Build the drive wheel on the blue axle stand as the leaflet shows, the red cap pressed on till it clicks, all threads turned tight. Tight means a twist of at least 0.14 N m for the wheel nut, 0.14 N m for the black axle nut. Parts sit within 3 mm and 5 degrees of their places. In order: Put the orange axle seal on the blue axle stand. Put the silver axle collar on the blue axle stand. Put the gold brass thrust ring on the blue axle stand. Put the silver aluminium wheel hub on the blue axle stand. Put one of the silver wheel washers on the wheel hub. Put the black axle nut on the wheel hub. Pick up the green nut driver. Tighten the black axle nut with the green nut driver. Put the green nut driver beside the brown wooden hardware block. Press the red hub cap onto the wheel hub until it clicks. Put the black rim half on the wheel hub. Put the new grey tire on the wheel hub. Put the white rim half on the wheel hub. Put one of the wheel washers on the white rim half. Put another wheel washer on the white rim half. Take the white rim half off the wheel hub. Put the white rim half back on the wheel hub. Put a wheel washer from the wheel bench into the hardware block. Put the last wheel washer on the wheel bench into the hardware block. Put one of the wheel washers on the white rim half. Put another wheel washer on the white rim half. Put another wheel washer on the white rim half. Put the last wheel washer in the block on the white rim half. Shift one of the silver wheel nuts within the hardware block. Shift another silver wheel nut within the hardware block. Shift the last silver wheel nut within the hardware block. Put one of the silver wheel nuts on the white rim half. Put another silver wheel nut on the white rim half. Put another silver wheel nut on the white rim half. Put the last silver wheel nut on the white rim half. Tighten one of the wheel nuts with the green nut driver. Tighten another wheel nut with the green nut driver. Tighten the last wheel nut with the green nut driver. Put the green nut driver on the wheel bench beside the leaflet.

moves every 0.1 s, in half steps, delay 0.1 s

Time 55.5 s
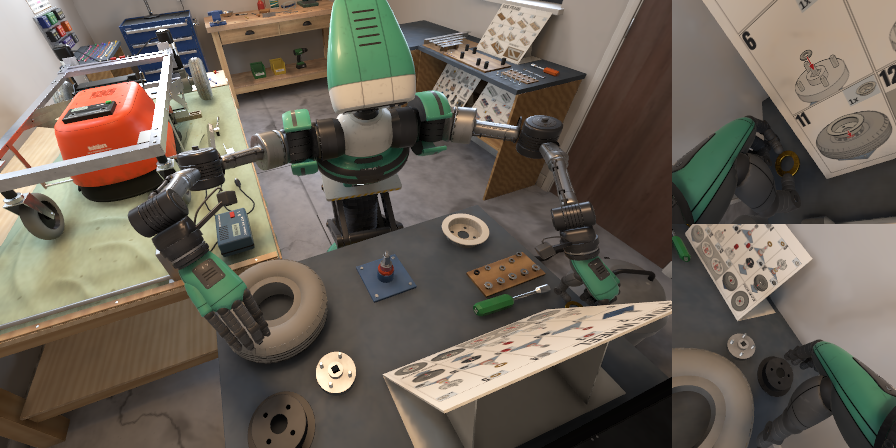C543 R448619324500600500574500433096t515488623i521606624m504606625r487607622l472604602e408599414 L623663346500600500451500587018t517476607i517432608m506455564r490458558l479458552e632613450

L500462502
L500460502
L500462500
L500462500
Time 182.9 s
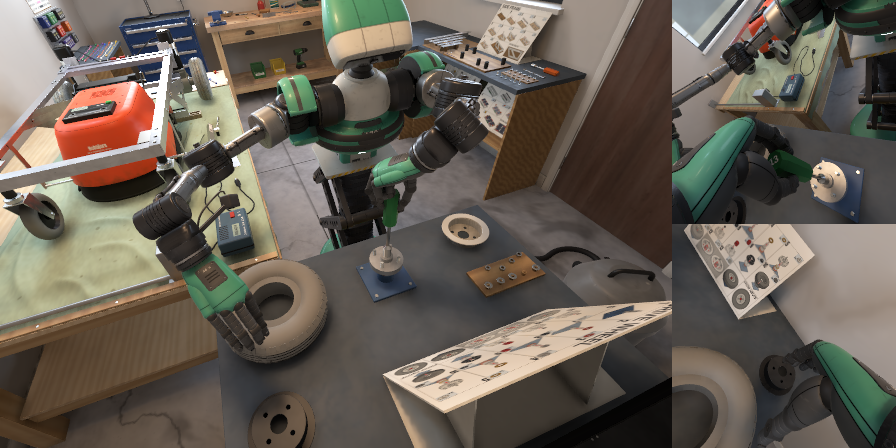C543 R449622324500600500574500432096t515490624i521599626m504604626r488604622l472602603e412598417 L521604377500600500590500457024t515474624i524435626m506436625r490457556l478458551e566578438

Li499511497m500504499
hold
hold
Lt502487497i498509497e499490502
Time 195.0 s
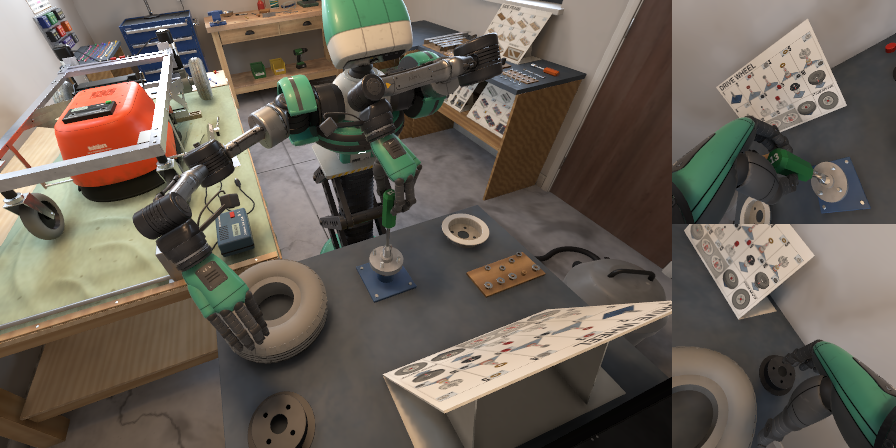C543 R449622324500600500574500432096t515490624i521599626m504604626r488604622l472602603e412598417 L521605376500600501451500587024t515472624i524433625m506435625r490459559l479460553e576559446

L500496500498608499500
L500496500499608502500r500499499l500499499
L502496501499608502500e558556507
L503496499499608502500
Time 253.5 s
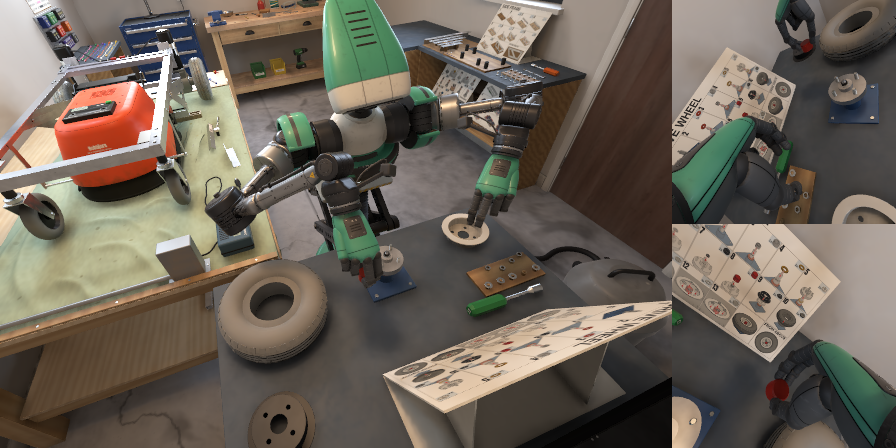C543 R506625351500600499533499406022t515527624i524564625m506564625r490543556l478542550e425619395 L573624386500600500550500587044t516483624i523424625m506424625r490460566l478461559e627597476

R540518592
R539518589
R535516583502498501500e526490492
R529514568e513472495
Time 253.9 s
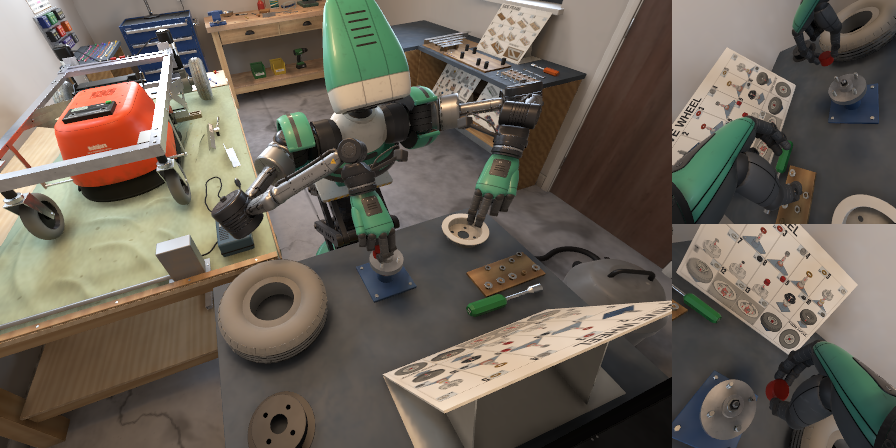C543 R515629369500600499533499406022t515527624i524564625m506564625r490543556l478542550e429620393 L573624386500600500550500587044t516483624i523424625m506424625r490460566l478461559e627597476

R520508548e508470497
R508504526e504480500
Re502492501
R500498500
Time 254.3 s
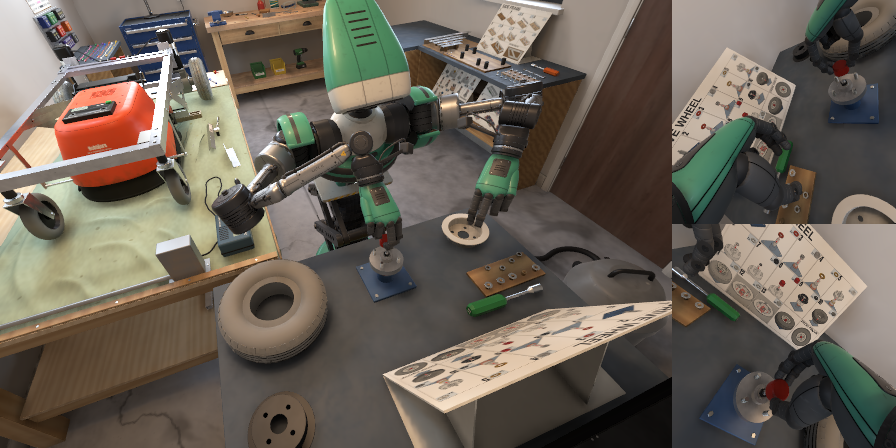C543 R519631378500600500534500406022t515527624i524564625m506564625r490543556l478542550e431616392 L573624386500600500550500587044t516483624i523424625m506424625r490460566l478461559e627598475

Rt504527491
hold
hold
R501508498
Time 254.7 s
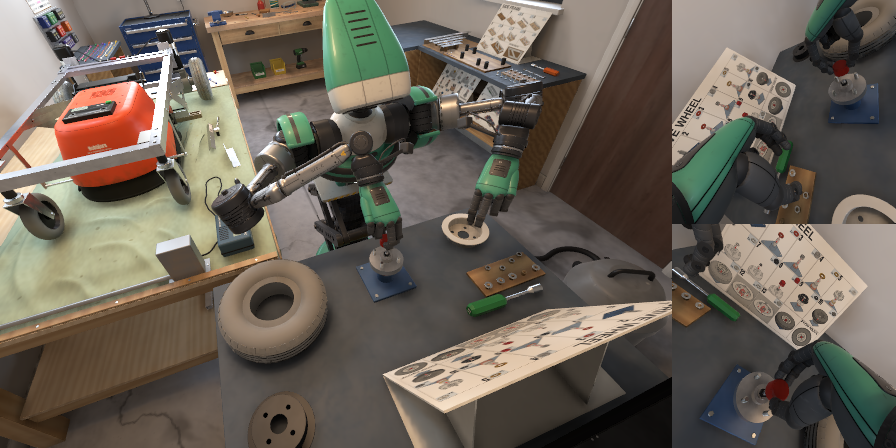C543 R519631377500600500534500406022t516527624i524564625m506564625r490543556l478542550e431615392 L573624386500600500550500587044t516483624i523424625m506424625r490460566l478461559e627597476

R503518499
R503522499
R503518499
hold
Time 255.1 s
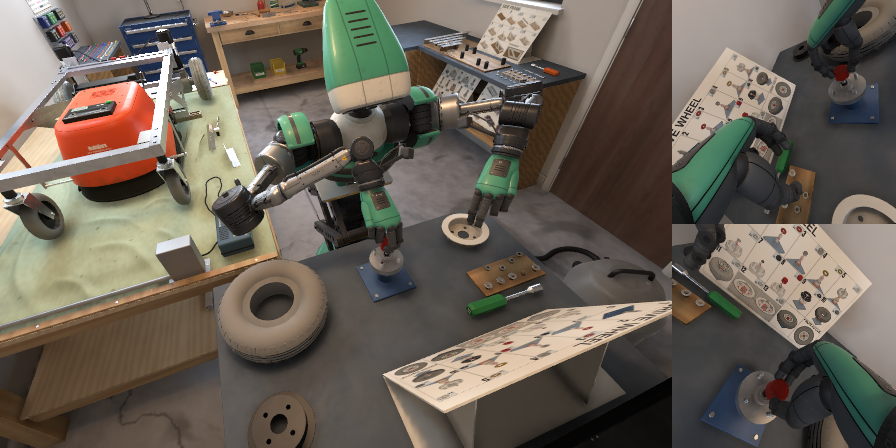C543 R519634377500600500534500406022t516527624i524564625m506564625r490543556l478542550e431617392 L573624386500600500550500587044t516483624i523424625m506424625r490460566l478461559e627597476

hold
hold
hold
R500510500497500501500t503530489i497483494m500486494
R500520500497500503500t503532487i497482493m500485493
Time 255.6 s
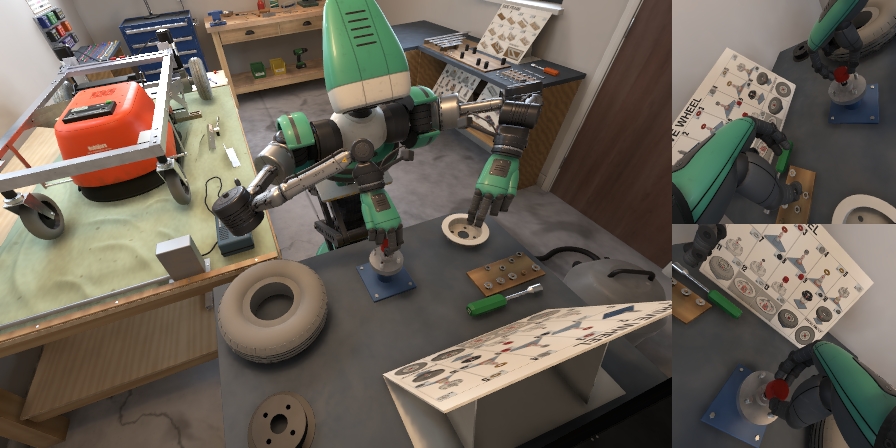C543 R519635377500600500534500406022t516527624i524564625m506564625r490543556l478542550e431617392 L573624386500600500550500587044t516483624i523424625m506424625r490460566l478461559e627597476

R500524500t503533486
R500522500
R500518500
R500516500
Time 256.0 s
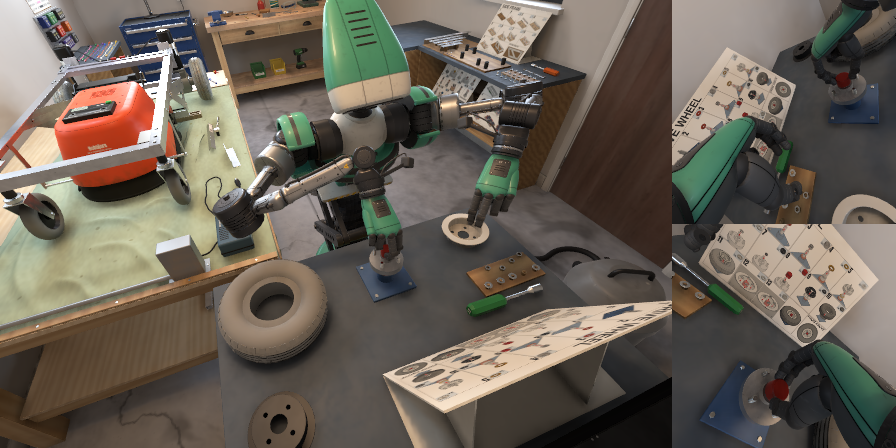C543 R519640377498600499534499406022t515527624i524564625m507564625r490543556l478542550e430619393 L573624386500600500550500587044t516483624i523424625m506424625r490460566l478461559e627597476

R500514500
R497516501
R497522501
R498526499501502503500
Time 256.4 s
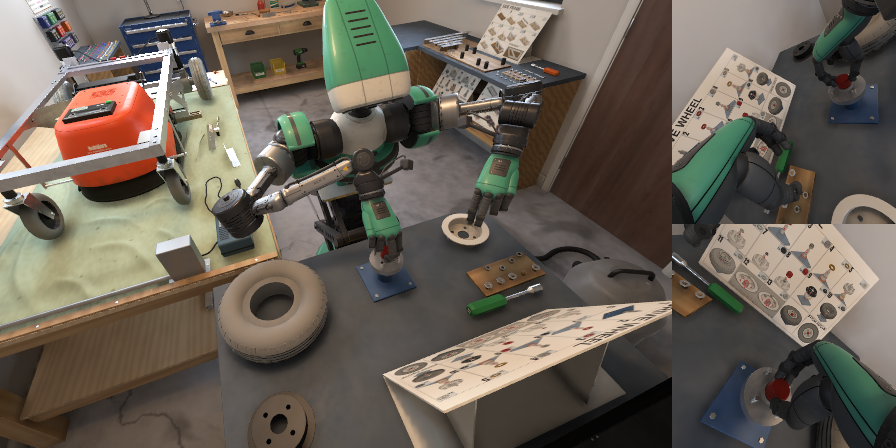C543 R520641377499600497534498406021t515528624i524564625m507564624r490543556l478542550e430620393 L573624386500600500550500587044t516483624i523424625m506424625r490460566l478461559e627597476

R498530499i498484495m498484494
R498532499
R498532499
R498530499
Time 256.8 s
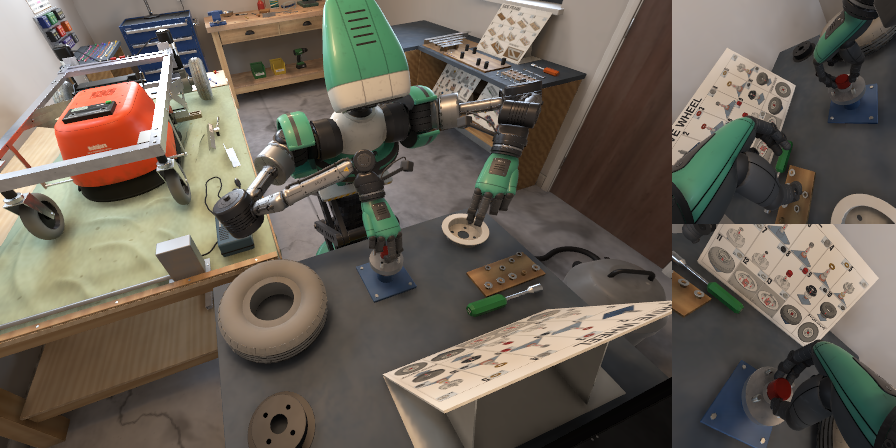C543 R520642377499600497533497406020t514528623i525563625m506564624r490543556l478542550e430621393 L573624386500600500550500587044t516483624i523424625m506424625r490460566l478461559e627597476

R498530499
R498528499
R498520499
R498512499
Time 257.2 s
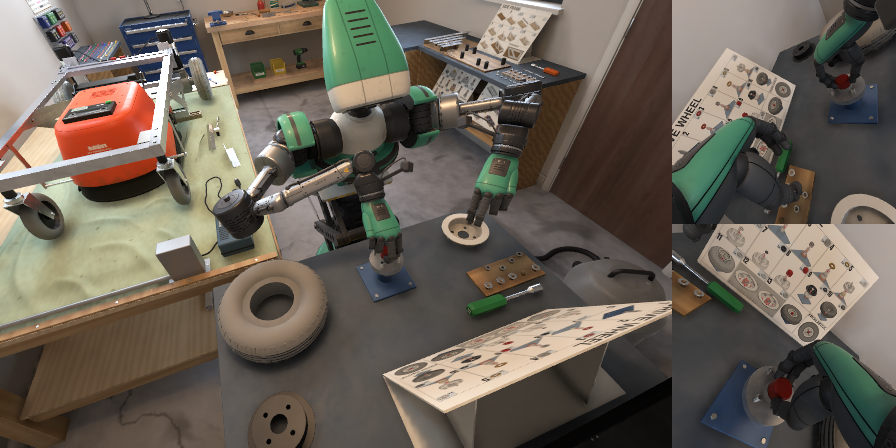C543 R520642377499600497533497406020t514528623i525563625m506564624r490543556l478542550e430621393 L573624386500600500550500587044t516483624i523424625m506424625r490460566l478461559e627597476

R499504497
R498496499
R498496499
hold
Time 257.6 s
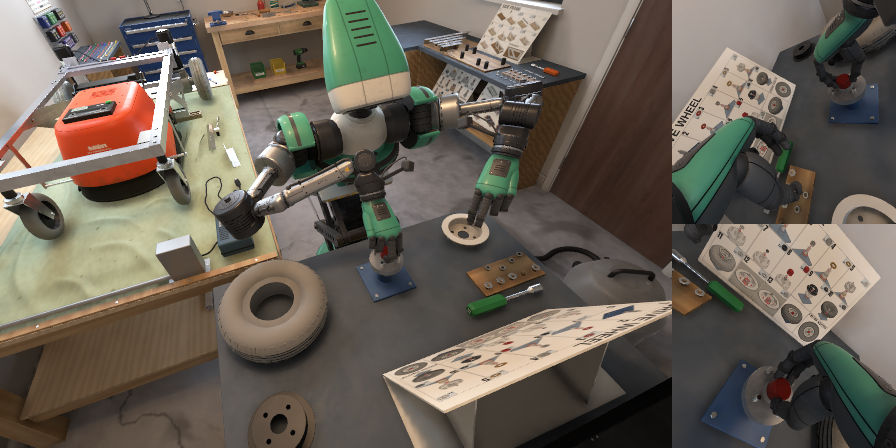C543 R520642377498600498533499406021t515528623i525564625m506564625r490543556l478542550e430621393 L573624386500600500550500587044t516483624i523424625m506424625r490460566l478461559e627598476

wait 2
Rt503530489i497486495m500486494
R498498499t502522493i497490497m500490496
R498496499t502516496i498493498m500493498
R498494499t501512497i498495498m500495498
R498490499t501510498i499496499m500496499
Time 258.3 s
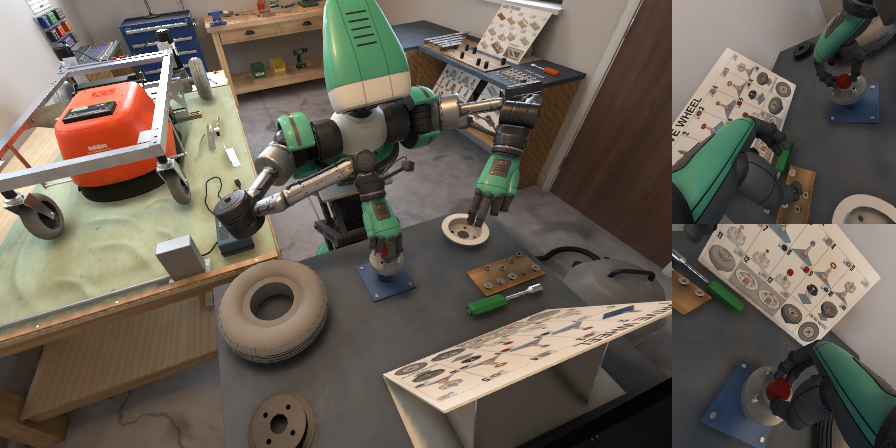C543 R520641377498600498533499406022t515527624i525564625m506564625r490543556l478542550e430620393 L573624386500600500550500587044t516483624i523424625m506424625r490460566l478461559e627597476

R498488499t500508498i499497499m500497499
R498488499t500506499i499498500m500498499l500500501
R499486502t500505499r500499501
Ri499498499m500499499r500499502l501499502
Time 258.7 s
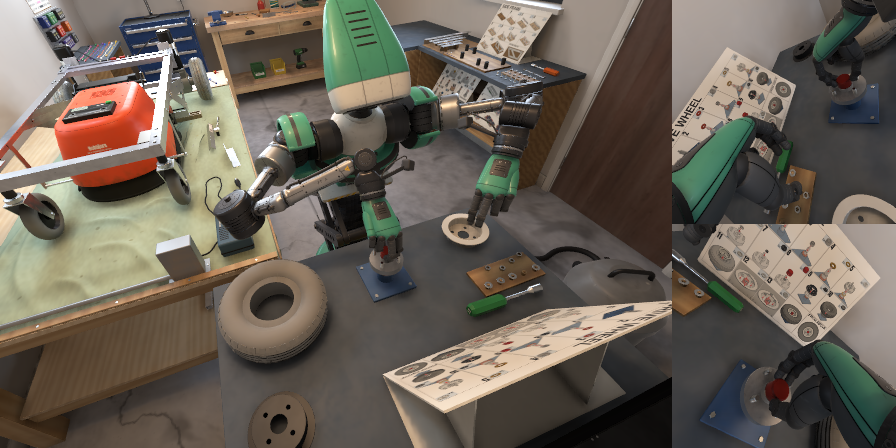C543 R519641377498600498533499406024t515526624i524565626m506564625r490543556l478542551e431620393 L573624386500600500550500587044t516483624i523424625m506424625r490460566l478461559e627597476

Rt500504499r500499503l501499502
R500496500l501499503
Rt499504499r500499502
Rt499503500i500498500m500499500
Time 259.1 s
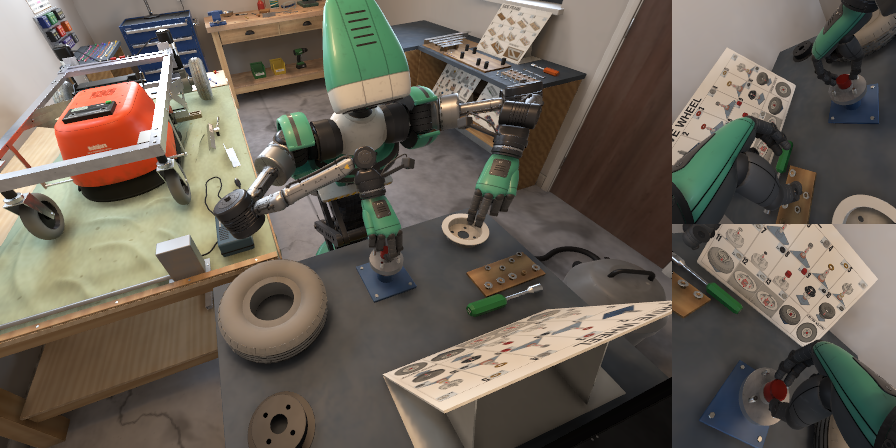C543 R519640377498600498533499406025t515525624i524566625m506565625r490542559l479541554e431620392 L573624386500600500550500587044t516483624i523424625m506424625r490460566l478461559e627597476

Rt500501500i500499500r500500499l500500499
Rt501500500i500501500m500501500
Rt500499500i500502500m500502500
Rt500498500i500503500m500503500
Rt500497500i500503500m500503500
Rt500495500i500506500m500506500r500500501l500500501
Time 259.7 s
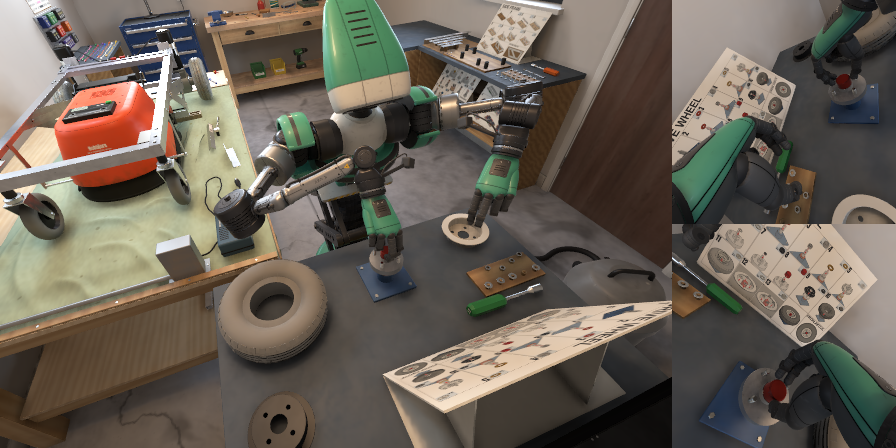C543 R519639377498600498533499406029t515524625i524568626m506567625r490542559l478541553e431619392 L573624386500600500550500587044t516483624i523424625m506424625r490460566l478461559e627597476

Rm500506500r500498503l500499503
Ri500504500r500498503l501499504
Rr500498503l501499504
Rr500500502
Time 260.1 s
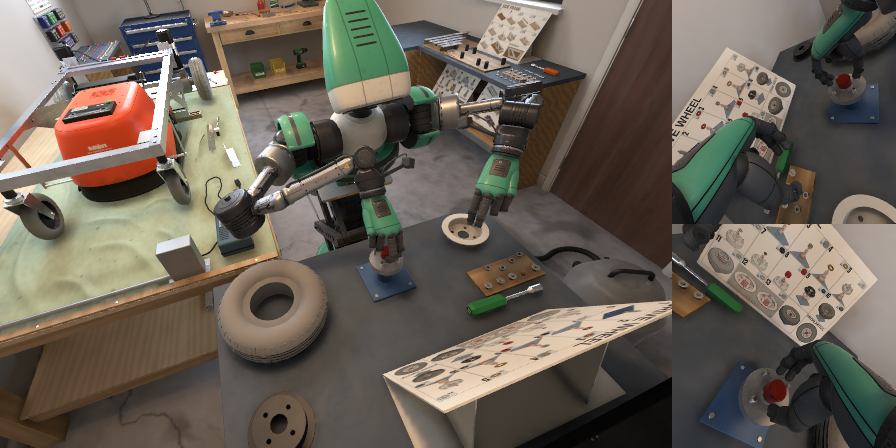C543 R519639377498600498533499406039t515519625i524574626m506574625r490540562l479539556e431620392 L573624386500600500550500587044t516483624i523424625m506424625r490460566l478461559e627597476

Rr500500502l500500502
Rr500500502
Rr500500502l500500501
hold
Rr500501501
R500498500r500501501
R500492500
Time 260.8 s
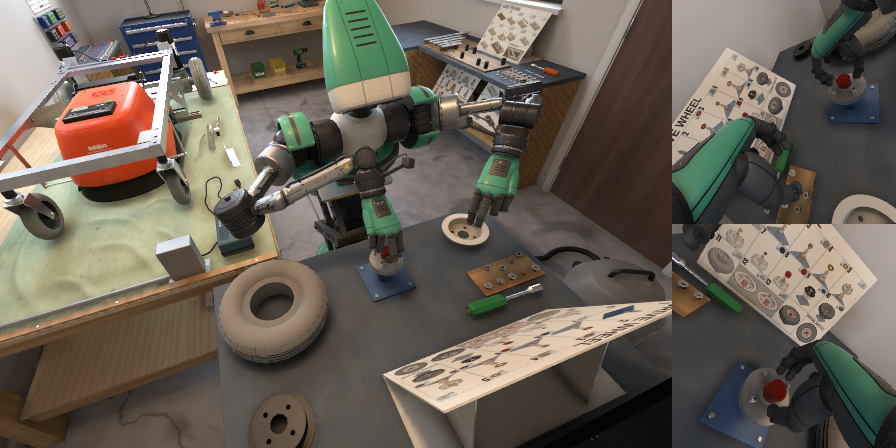C543 R519639377498600498533499406040t515519625i524574626m506574625r490540565l479539559e431620392 L573624386500600500550500587044t516483624i523424625m506424625r490460566l478461559e627597476

R499484502
R499478502
R500476500
R500484500
